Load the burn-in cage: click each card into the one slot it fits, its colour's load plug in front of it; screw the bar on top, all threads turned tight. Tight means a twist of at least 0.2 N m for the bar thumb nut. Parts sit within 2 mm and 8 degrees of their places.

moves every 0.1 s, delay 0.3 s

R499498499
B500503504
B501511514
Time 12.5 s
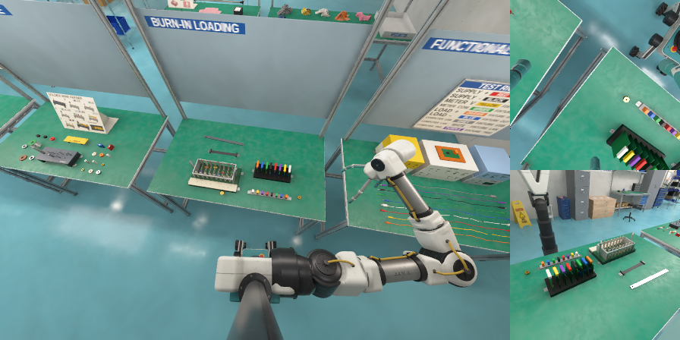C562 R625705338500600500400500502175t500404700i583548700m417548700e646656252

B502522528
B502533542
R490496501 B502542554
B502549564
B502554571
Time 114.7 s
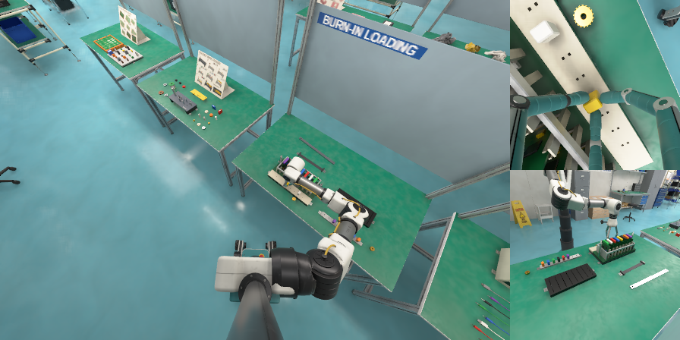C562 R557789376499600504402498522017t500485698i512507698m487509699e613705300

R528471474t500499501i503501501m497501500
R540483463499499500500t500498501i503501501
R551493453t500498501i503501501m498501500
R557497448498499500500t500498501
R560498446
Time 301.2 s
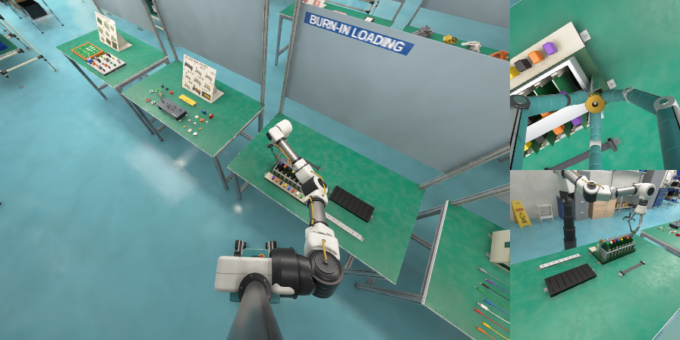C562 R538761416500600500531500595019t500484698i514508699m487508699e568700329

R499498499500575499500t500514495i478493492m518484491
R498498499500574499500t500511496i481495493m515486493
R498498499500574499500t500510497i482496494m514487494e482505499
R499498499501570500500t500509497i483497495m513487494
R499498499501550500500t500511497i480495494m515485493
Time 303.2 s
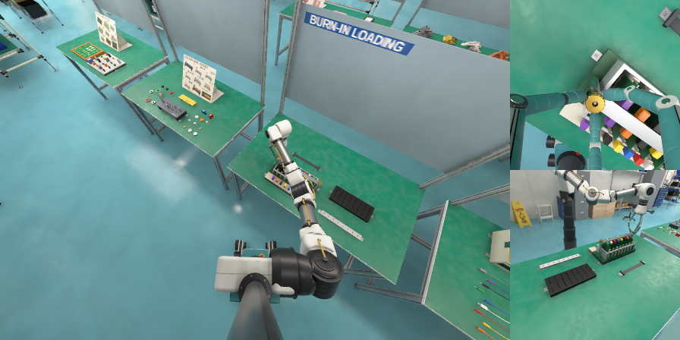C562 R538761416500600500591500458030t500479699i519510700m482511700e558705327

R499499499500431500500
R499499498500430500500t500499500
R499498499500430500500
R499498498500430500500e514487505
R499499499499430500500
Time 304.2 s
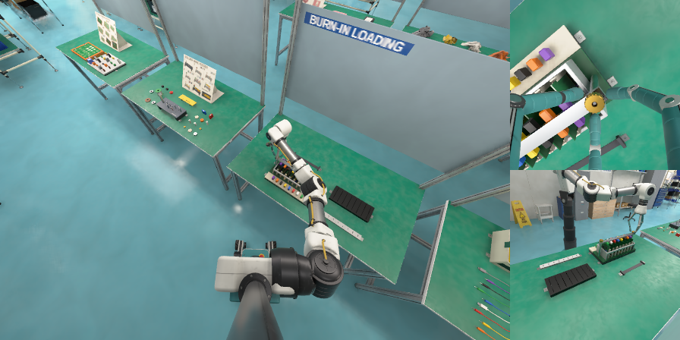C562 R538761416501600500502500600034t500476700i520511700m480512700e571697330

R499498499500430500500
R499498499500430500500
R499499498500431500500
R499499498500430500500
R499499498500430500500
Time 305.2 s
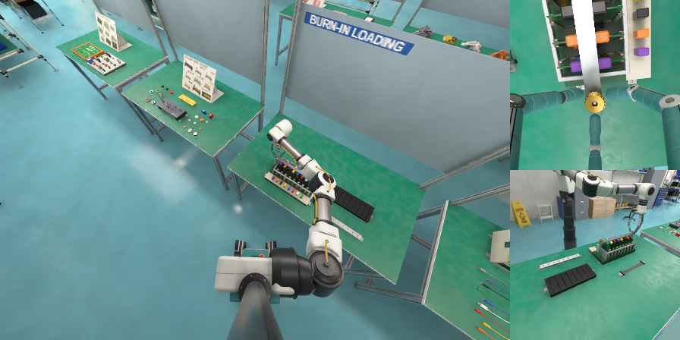C562 R538761416500600500411500454034t500476700i520511700m480512700e577689331

hold
Rt500503500i497499500m503498500
Rt500505500i495498500m505497500
Rt500505500i496497500m505497500
Rt500501500i499499500m502499500
Rt500509497i488493496m512493495
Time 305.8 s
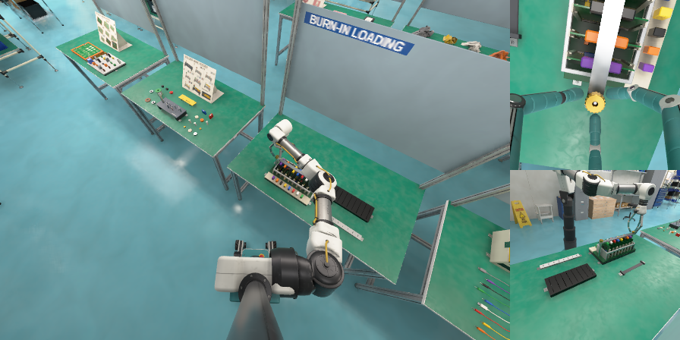C562 R538761416500600500418500443030t500478700i518511700m482511700e577688331

Rt500518494i478487491m522487490
Rt500522492i472484487m528484487
R499498498500505499500i473484487
R499498498500510499500t500520493i474483488
R499498498500518500500t500519493i475483488e498499501
R499498498500523500500m527485488
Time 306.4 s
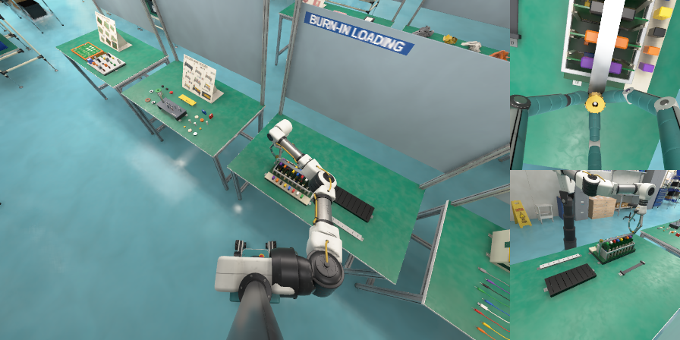C562 R538761416500600500417500444019t500484698i513509699m486507699e577688331

R499498498500527500500i474486488m526485488
R499498498500528500500
R499498498500528500500i471489488m523482489
R500498497500528500500i470491488m521481489
R499498497500529500500i470493488m519479489
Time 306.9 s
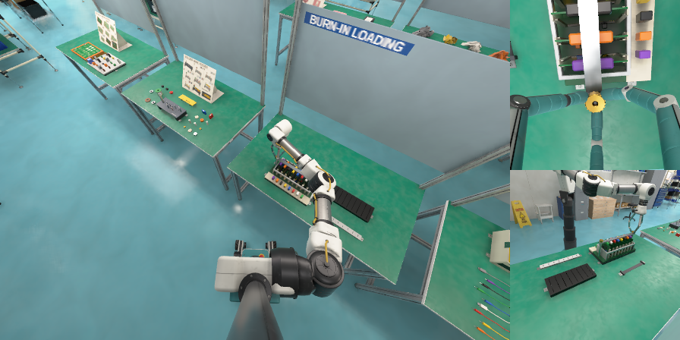C562 R538761415500600500403500474018t500484698i516505699m490510698e576689331

R499498497500528500500t500518494i470494489m518479490
R499498498500520500500
hold
hold
Rt500517494i471494489m519479489
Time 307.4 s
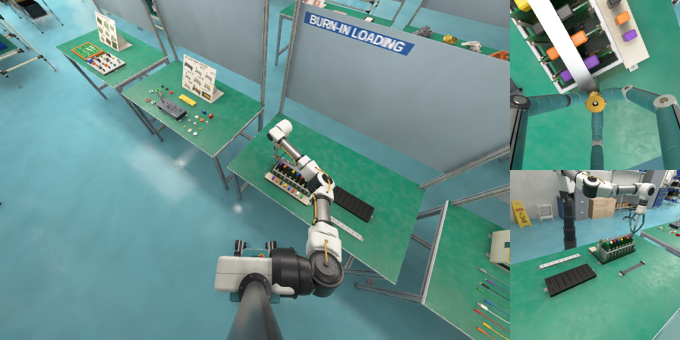C562 R538761415500600500401500513018t500485698i515506699m489510699e575691330

Ri471495489m518479489
R499498498500502499500m518479490
R499498498500511499500m519479489
R499498498500521500500t500518494i471492489m521479489
R499498498500529500500
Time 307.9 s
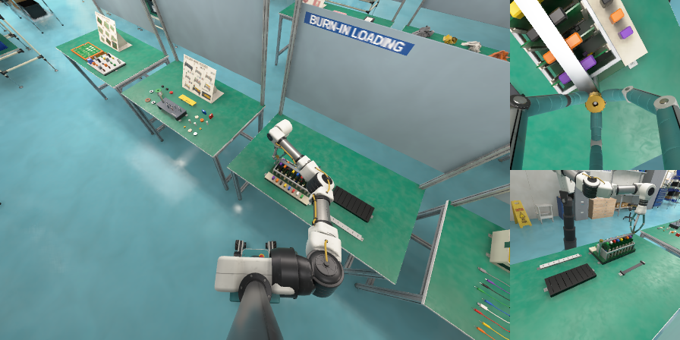C562 R538761416500600500401500517018t500485698i514508699m487508699e575691331

R499498498500531500500e497502500
R499498498500532500500
R499498498500532500500t500517494i473493489m521480489
R499498498500533500500
R499498498500531500500
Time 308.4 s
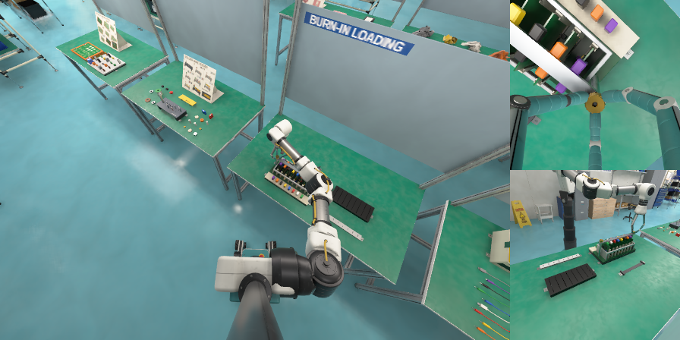C562 R538761415500600500414500552018t500485698i513508699m487508699e575693330

R499498498500522500500
hold
hold
hold
hold
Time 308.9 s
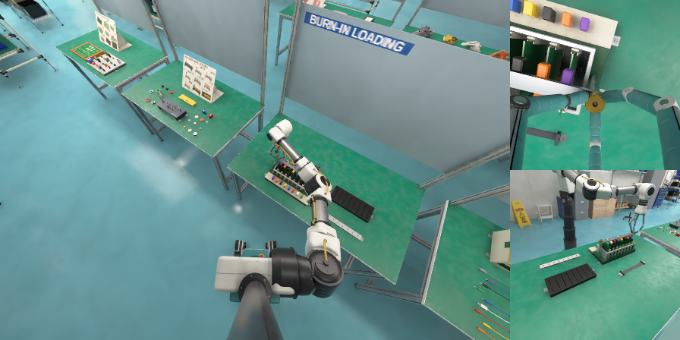C562 R538761415500600500440500580018t500485698i513508699m487508699e573695330

R499498498500511500500
R499498498500522500500
R499498497500530500500
R499498497500532499500
R499498497500532499500e496502500
R499498497500532500500
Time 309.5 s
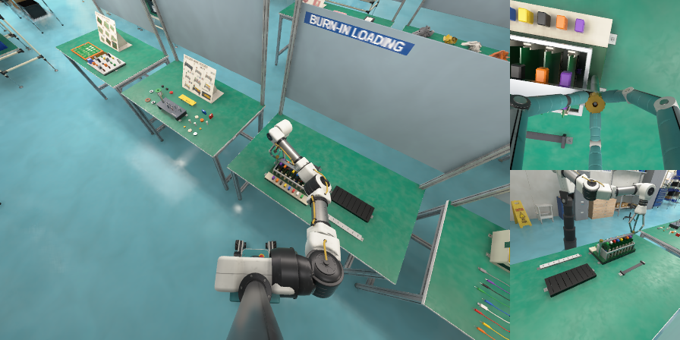C562 R538761415500600500453500588018t500485698i513508699m487508699e573696329

R499498497500533500500
R499498497500531500500i472493489
R499498497500522500500
hold
R499498498500504500500
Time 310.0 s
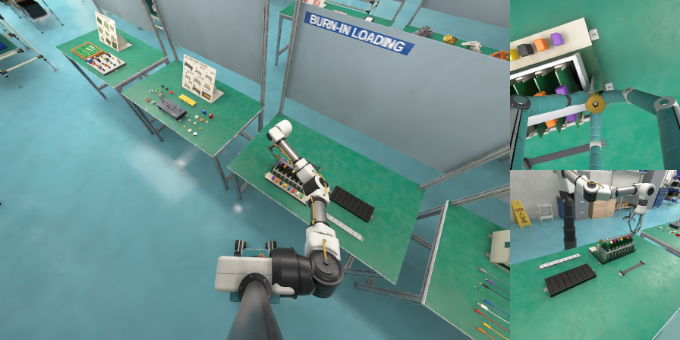C562 R538761415500600500498500600018t500485698i514508699m487509699e571698329

Rt500515495i472494489m520478488
hold
R499498498500502500500
R499498497500511500500i471494489m521478488
R499498497500521500500t500516494i470493488m522477487
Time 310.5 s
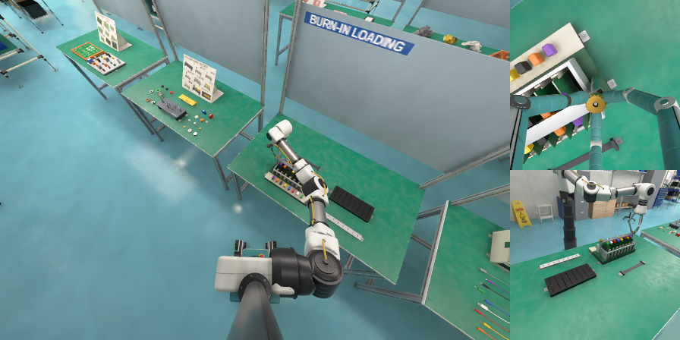C562 R538761415500600500513500599018t500485698i514508699m487509699e571698329

R499498497500529500500
R498498497500532500500
R498498497500532500500t500517494i469493487m523476486
R498498497500532500500i468492487m524476486
R498498497500532500500e493502501
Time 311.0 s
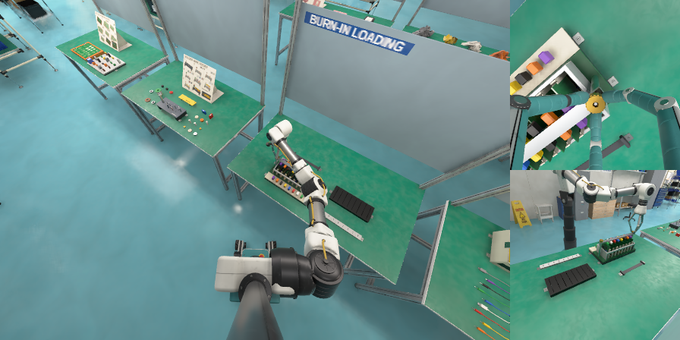C562 R538761415500600500536500593018t500485698i514509699m487509699e569700328

R498498497500531500500
R498498497500522500500m523476487
R498498497500512500500
hold
hold
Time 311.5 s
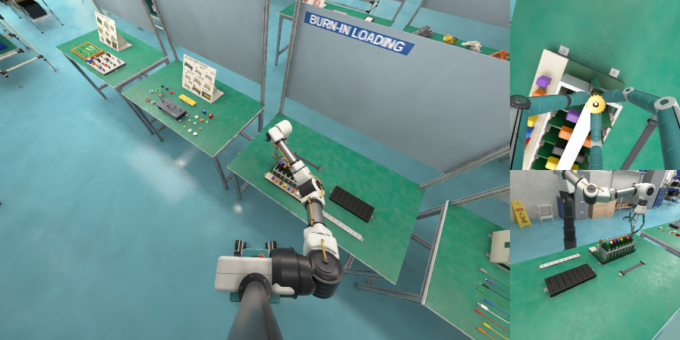C562 R538761415500600501574500568018t500485698i514508699m487509699e567702327

hold
R498498497499509500500i468494487
R498498497499518500500
R498498497500525500500
R498498497500527500500
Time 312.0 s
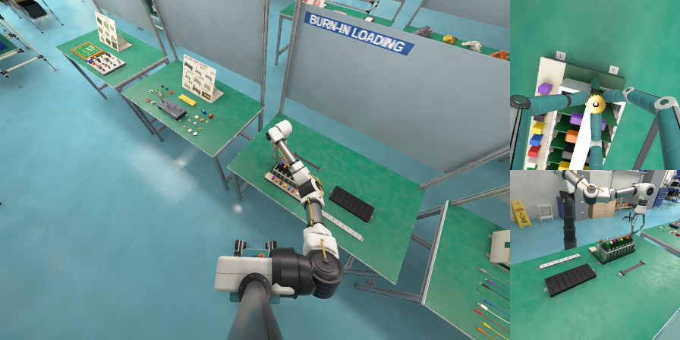C562 R538761415500600501578500562018t500485698i514509699m487509699e566702327

R498498497500527500500t500516495i467494487m523475487
R498498497500527500500
R498498497500528500500e494501501
R498498497500526500500m521475487
R498498497500519500500t500515495i468495487m520475488
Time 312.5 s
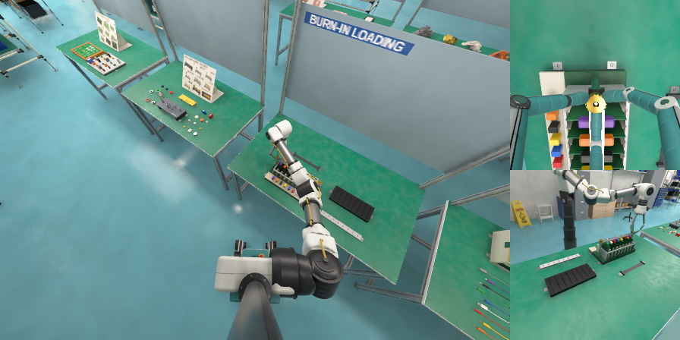C562 R538761415500600500595500532018t500485698i514509699m488509699e563704327

hold
Ri469496488m518476488
hold
Ri468497488
R497498498500502500500i467496487m519475488
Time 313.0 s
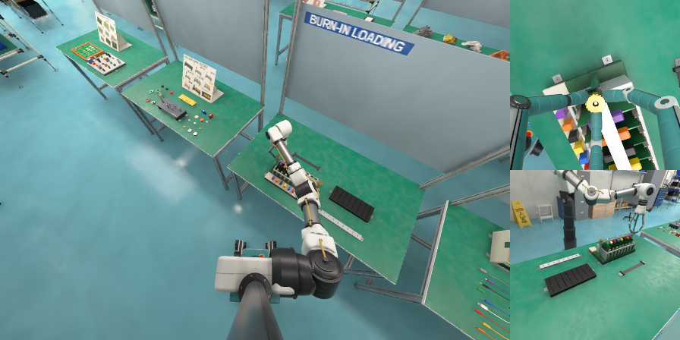C562 R538761415500600500600500504018t500485698i515508699m488509699e562705327

R497498498500507500500
R497498498500513500500
R497498498500517500500
R498498498500518500500
R498498498500514500500t501516495i465498487m517473488
hold
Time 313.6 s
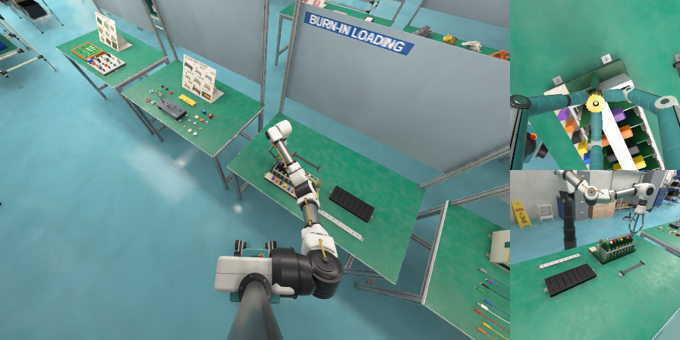C562 R538761415500600500600500495018t500485698i516508699m489510699e561705327

Rt501516495m516471488
Rt501517494i475489489m514471489
Rt501515496i503485501m515489494
Ri509494505m511504499
Rt500507498i513498506m506507501
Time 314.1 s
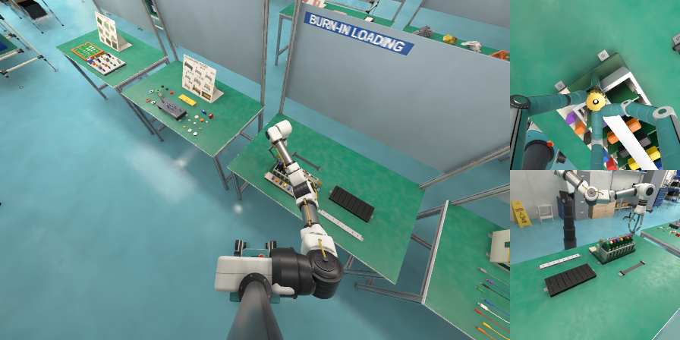C562 R537761415499600500598501481014t500488698i485508688m494490693e560706327

Rt500496500i524504508m494514504
Rt500489501i531508509m486518505
Rt500489501i534509509m487518504
Ri537509510m492510502
Ri539513511m498505501
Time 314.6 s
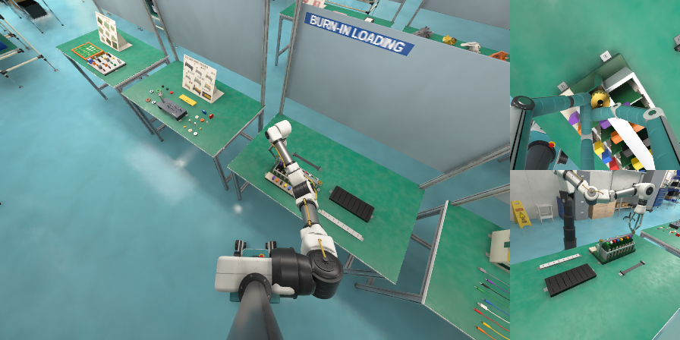C562 R538761415500600500598500480012t500486698i490506690m490495696e561705328

Ri535511509m500503500
Ri535512509
R500506501500498500500i536512509
R500506501500495500500i536512509
R501506502500480500500i537512509
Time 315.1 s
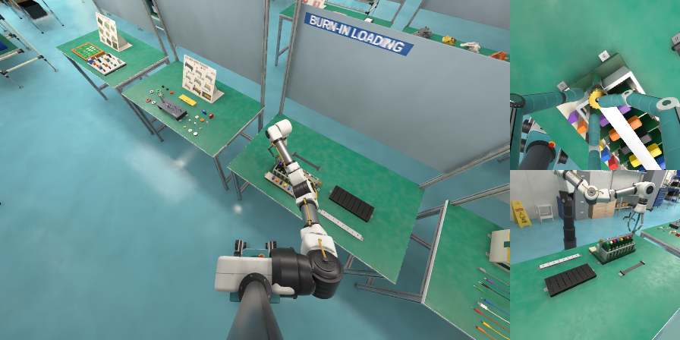C562 R538759416500600500598500480027t500477699i511508694m479512699e561705329

R502507502499463500500i537512508
R502508503499451500500e514491503
R501508504499446500500i537509507
R500508504499444501500i539508507
R498508504499447501500
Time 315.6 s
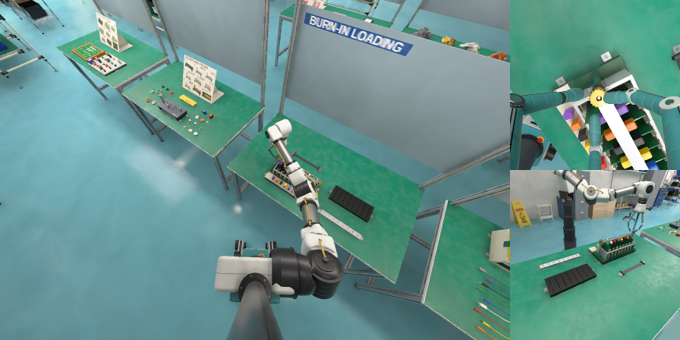C562 R538759416501600501600499506030t500477699i513512696m479512699e563704330

R499502501500462500500i490497498
Ri473493497
Ri475494496
Ri488497498
hold
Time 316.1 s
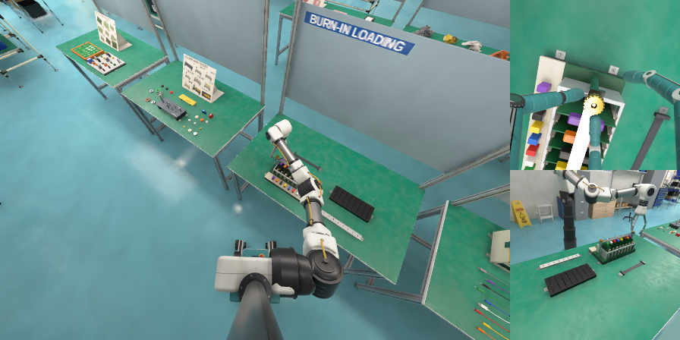C562 R538761416500600500572500570047t500477699i539517702m479512699e567701328

Rt500502500i498499500m502499500
Rt500504500i496498500m504498500
Ri496498500
Rt500504500i496498500m504498500
Rt500500501i499499500m501500500
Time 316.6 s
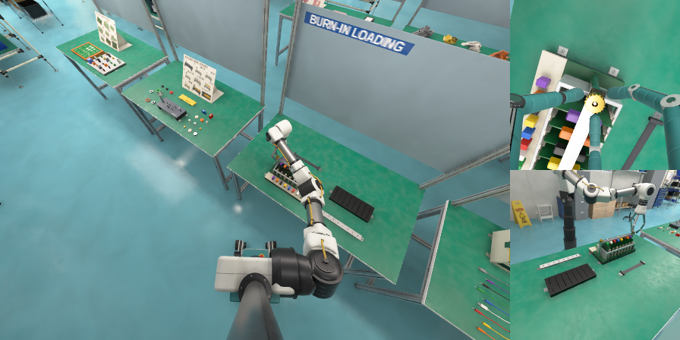C562 R538761416500600500570499572032t500478699i520512700m480511699e567701328

Rt500509497i488493496m512493496
Rt500522492i473484488m526485488
Rt500528489i466480483m534480484
Rt500525490m532482485
R499498499500504500500i468481484m531482485
R499498499500510500500t500523491i470482485m530483486
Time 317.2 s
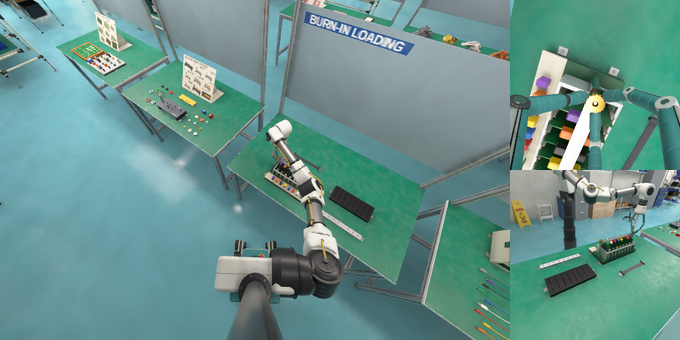C562 R538761415500600500570500571018t500485698i514508699m487508698e567701328

R499498499500518500500m529483486
R499499499500523500500t500522492i470483486
R498499499500526500500i469485486m527482487
R498499500500526500500
R498499500500519500500i468489487m523480488
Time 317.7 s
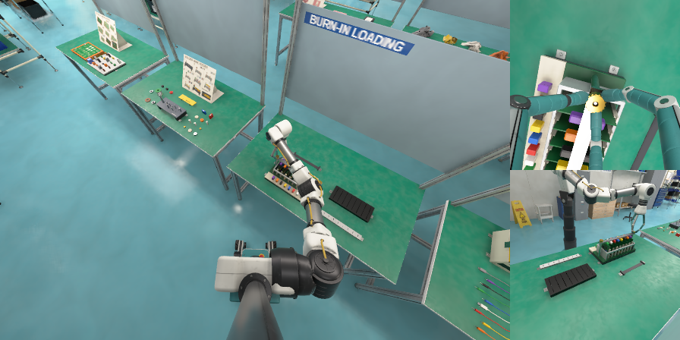C562 R538761415500600500581500558018t500485698i515506699m489509698e566702328

Rt500521492i467491487m521478488
Rt500520493i467493488m519477489
Ri467494487m517477489
Rt500519493i467495487m517476489
R498498501501501500500i467496488m516476490
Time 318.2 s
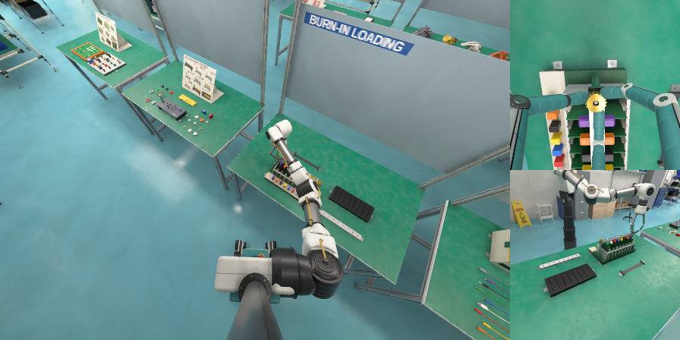C562 R538761416500600500593500537018t500485698i517504699m491511698e564703328

R498498500501507500500i467497488m516475490e501498501
R498499500501513500500
R499499500500518500500t501519493i466497487m517473488
R499499499500519500500i468498488
R499499498500514500500t501518494i469500489m517471488
Rt501518494i469502489m516470488
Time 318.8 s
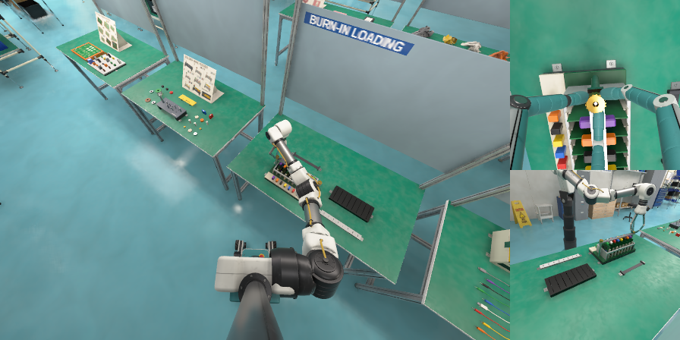C562 R538761416500600500596500529018t500485698i515504698m489512699e563703328

Rt501518494i469503489m515468488
Rt501517494i469504490m514468488
Rt501517494i470504490m514469488
Rt501513496i480497493m515481492
Rt500504499i492501498m504492498
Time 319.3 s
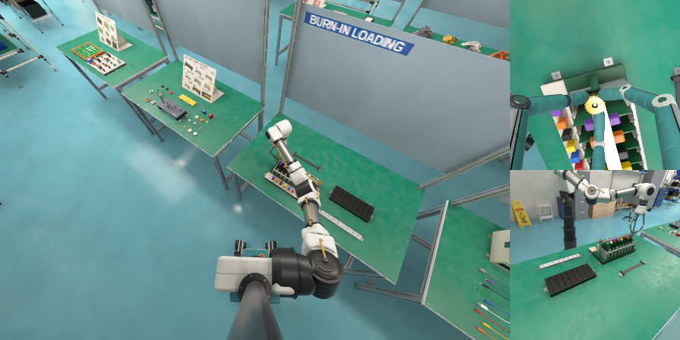C562 R538761416500600500599500515019t500485698i515502698m490514699e563703328

R499498498t500499500i500501500m499500500
Rt500499500i500502500m498500500
Rt500498500i500502500m497500500
Rt500498500i501503500m497500500
Rt500494500i505506500m493501500
Rt500488501i511511501m488502501
Rt500487501i511510501m487503501
Rm491502501
Ri502503500m495500500
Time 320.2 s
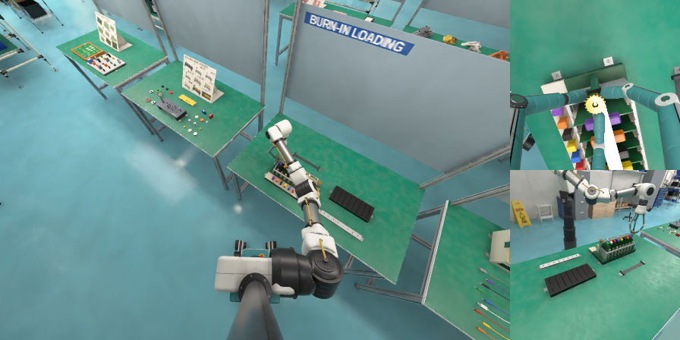C562 R538761416500600500599500515031t500478698i520507699m483515699e563704328

hold
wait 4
R499496498
R499488498
R499476498
R496460495
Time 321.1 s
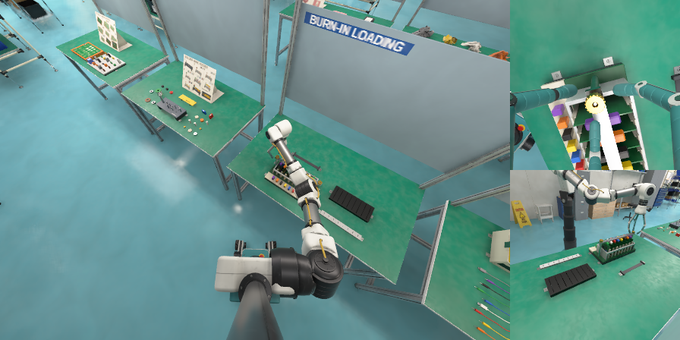C562 R538761416500600500599500515053t500467699i529516699m471517700e563703328

R493448491
R486445482e508488505
R481449475e519485504
R481461474e525482503
R485472479e523481503
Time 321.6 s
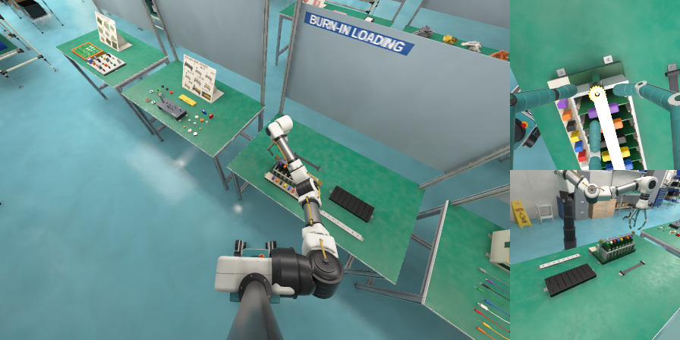C562 R537747414500600501599500515053t500467699i529516699m471517700e564700329

R490485486e514486503
hold
hold
R499498499
hold
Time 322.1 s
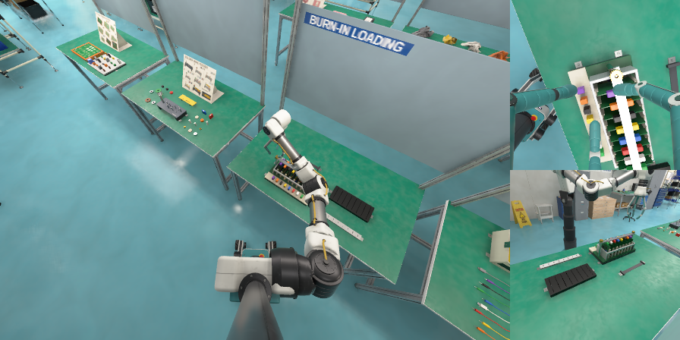C562 R531734406501600501599499515053t500467699i529516699m471517700e572695330

hold
hold
hold
hold
hold
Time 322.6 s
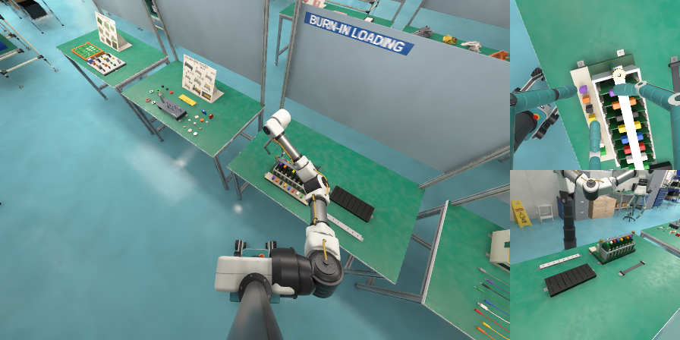C562 R531734406500600500599500515053t500467699i529516699m471517700e572695330

hold
hold
hold
hold
hold
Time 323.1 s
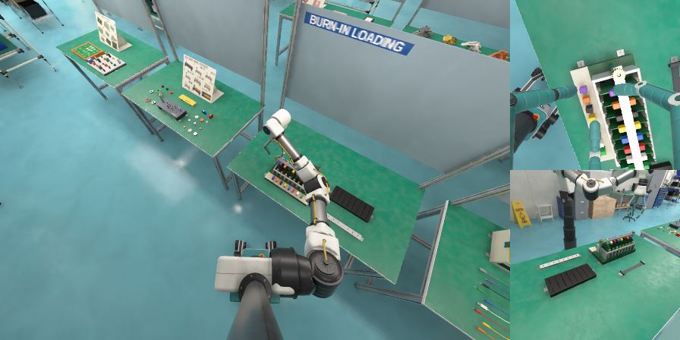C562 R531734406500600500599500515053t500467699i529516699m471517700e572695330

done
